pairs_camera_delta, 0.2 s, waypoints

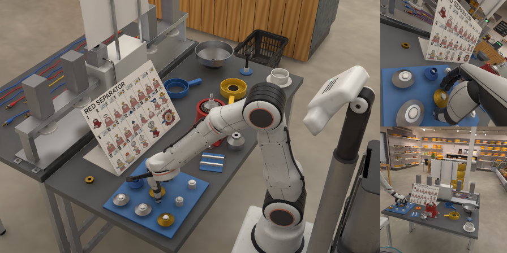R -124 233 1711, 1 75 66, -18 -64 74, 65, tips 21 23 177, 33 110 178, 9 110 178, -14 57 94, -30 55 84. Base. Camera 2086, 0 -76 -65

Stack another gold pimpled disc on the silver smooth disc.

position x=+0 y=+1 z=+1 rotation rx=+0.3 ry=-0.3 rz=+0.3 grip=+1 thumb thumb_x=+0 thumb_y=+0 thumb_z=+0 index index_x=+1 index_y=+0 index_z=+0 middle middle_x=+0 middle_y=-1 middle_z=+0 ring ring_x=+0 ring_y=+1 ring_z=-1 little little_x=+0 little_y=+0 little_z=-1 | base forward=+0 left=+0 turn_left=+0.0
